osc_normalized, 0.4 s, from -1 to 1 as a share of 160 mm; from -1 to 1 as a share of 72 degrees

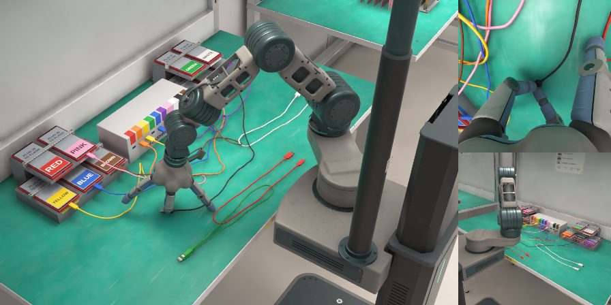R 447 235 23, 14 11 -98, -60 80 1, 0, tips 0 -8 156, 116 0 145, 0 8 156, -111 0 148. Base. Camera -368 1107 1201, 44 -63 -64, -82 -58 0

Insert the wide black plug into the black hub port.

[0.085, -0.145, 0.241, -0.002, 0.002, -0.034, 1.00, 0.000, 0.013, -0.006, -0.016, 0.000, 0.013, 0.000, -0.018, -0.019, 0.035, 0.000, 0.023, 0.000, 0.000, 0.000]
